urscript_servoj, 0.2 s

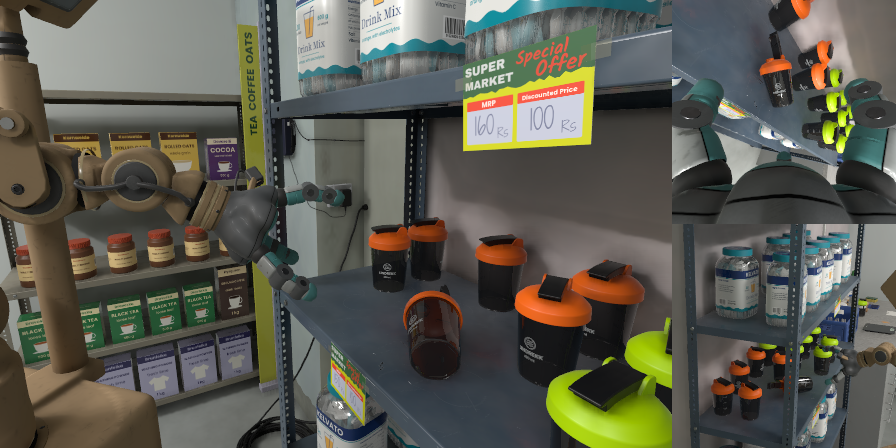R joints -32 -24 122 0 28 61, 395 231 177, 75 47 -46, 66 -62 43, 128, tips 0 -75 120, 65 37 120, -65 37 120. Torso joints 146. Camera 587 -252 330, -29 93 -23, 96 29 -1
servoj([-0.5640, -0.4106, 2.1270, 0.0022, 0.4837, 1.0670])
rq_move(9)
set_thumb([0.000, -0.075, 0.120])
set_index([0.065, 0.037, 0.120])
set_middle([-0.065, 0.037, 0.120])
set_torso([0.146])

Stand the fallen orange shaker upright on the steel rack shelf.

servoj([-0.5752, -0.2574, 2.1908, -0.0755, 0.5964, 1.0298])
rq_move(8)
set_index([0.064, 0.038, 0.120])
set_middle([-0.064, 0.038, 0.120])
